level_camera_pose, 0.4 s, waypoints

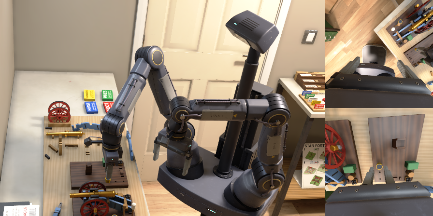R -52 1135 1391, 0 100 0, -24 0 97, 28. L 163 957 1254, 0 100 0, -84 0 55, 110. Base. Camera 1208, 7 50 86, 99 -14 0
R487784598500600500476500597028 L541739564500600500416500555110 B500500500

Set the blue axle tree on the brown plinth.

R481772589500600500453500588032 L541739563500600500416500555110
